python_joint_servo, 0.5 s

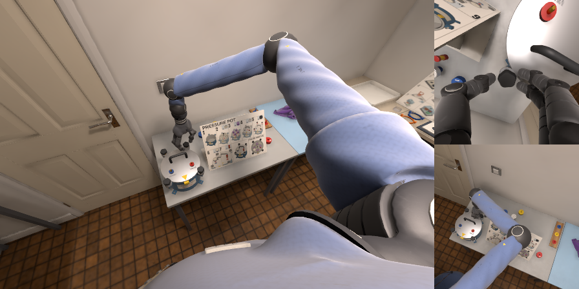R joints 90 22 -111 93 -68 -2 43, 774 -53 169, 0 1 -100, -46 89 0, 44, tips 0 -34 176, 15 32 178, -15 32 178. Torso joints 877. Base. Head -19 50. Camera 131 -30 907, 60 -21 -77, -33 -95 0
arm.servo_j([1.568, 0.388, -1.945, 1.621, -1.189, -0.029, 0.752])
arm.gripper.move(0.044)
arm.move_thumb(0.000, -0.034, 0.176)
arm.move_index(0.015, 0.032, 0.178)
arm.move_middle(-0.015, 0.032, 0.178)
torso.move(0.877)
base.move(0.000, 0.000, 0.000)
head.move(-0.331, 0.878)

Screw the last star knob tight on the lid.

arm.servo_j([1.662, 0.350, -2.082, 1.639, -1.081, 0.046, -0.207])
torso.move(0.872)
head.move(-0.330, 0.878)
